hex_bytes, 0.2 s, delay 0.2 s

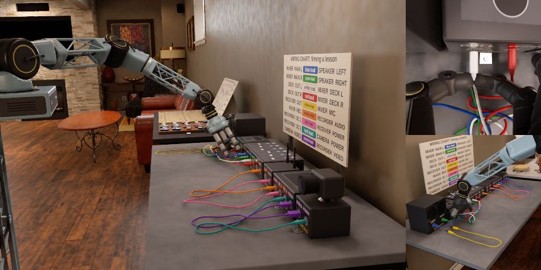R 116 438 1760, 44 89 -12, 5 -16 -99, 0, tips 0 -11 156, 30 97 175, 0 9 158, -30 101 174. Camera 469, -1 20 98, 100 3 0

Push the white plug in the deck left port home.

80A8077F5800800801FFF8008008008008008008008008008007EB809
